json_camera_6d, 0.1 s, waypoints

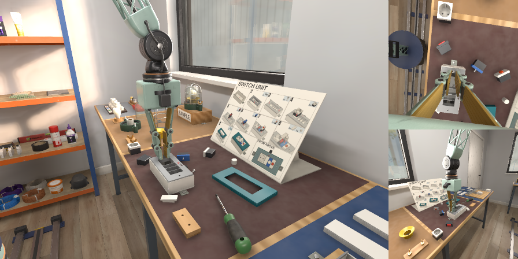R -108 75 763, 2 94 34, 88 -18 44, 13. Base. Camera 390, -3 -94 -33
{"arm": {"position": [-0.108, 0.075, 0.763], "rotation": [-0.478, -0.287, 0.830, 0.878, -0.176, 0.445], "gripper": 0.013}, "base": [0.000, 0.000, 0.000]}

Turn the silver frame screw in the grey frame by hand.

{"arm": {"position": [-0.116, 0.068, 0.782], "rotation": [-0.478, -0.280, 0.833, 0.878, -0.179, 0.443], "gripper": 0.013}, "base": [0.000, 0.001, 0.000]}
